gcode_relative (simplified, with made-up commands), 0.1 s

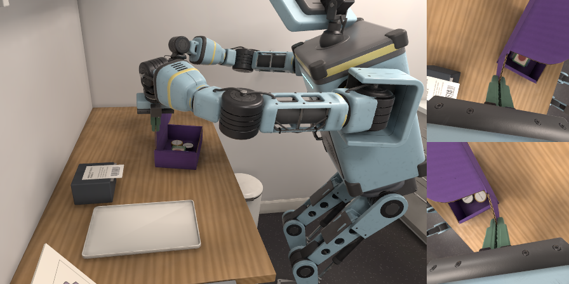R 646 -220 979, 9 28 -96, 96 -26 2, 2. L 647 91 979, 10 -28 -95, -96 -27 -2, 2. Base. Camera 417 1021 1409, 4 -89 -45, -100 -6 4

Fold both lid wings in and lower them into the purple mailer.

T1 G91 G1 X-6.4 Y3.2 Z-0.1 A0.1 B-0.2 C-7.5 S0.5
T2 G91 G1 X-5.9 Y-3.7 Z-0.1 A-0.2 B0.0 C7.6 S0.0
